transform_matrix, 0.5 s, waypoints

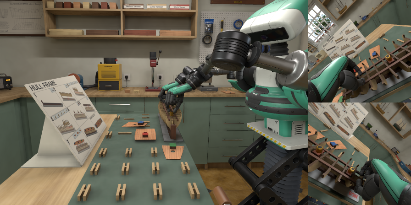R 421 -406 94, 15 -1 -99, 99 -6 15, 4, tips 18 33 107, 18 61 108, 7 43 74, -10 40 66, -21 39 60. L 431 -150 115, 19 0 -98, -98 5 -19, 4, tips 15 -33 125, 16 -60 125, 7 -44 73, -10 -41 66, -21 -39 59. Base. Camera 597 786 335, -9 -98 -19, -100 9 1
right matrix: 0.060 0.987 0.147 0.421 0.998 -0.059 -0.009 -0.406 0.000 0.148 -0.989 0.094; gripper: 0.004; thumb: 0.018 0.033 0.107; index: 0.018 0.061 0.108; middle: 0.007 0.043 0.074; ring: -0.010 0.040 0.066; little: -0.021 0.039 0.060
left matrix: -0.048 -0.980 0.194 0.431 -0.999 0.049 -0.002 -0.150 -0.007 -0.194 -0.981 0.115; gripper: 0.004; thumb: 0.015 -0.033 0.125; index: 0.016 -0.060 0.125; middle: 0.007 -0.044 0.073; ring: -0.010 -0.041 0.066; little: -0.021 -0.039 0.059
base: 0.000 0.000 0.000

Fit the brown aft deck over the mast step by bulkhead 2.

right matrix: 0.059 0.987 0.148 0.422 0.998 -0.059 -0.009 -0.407 0.000 0.149 -0.989 0.141; thumb: 0.018 0.033 0.106; middle: 0.006 0.044 0.074
left matrix: -0.048 -0.999 -0.019 0.439 -0.999 0.048 0.006 -0.102 -0.005 0.019 -1.000 0.142; gripper: 0.005; thumb: 0.015 -0.033 0.124; index: 0.016 -0.059 0.125; middle: 0.007 -0.044 0.074; ring: -0.010 -0.041 0.065
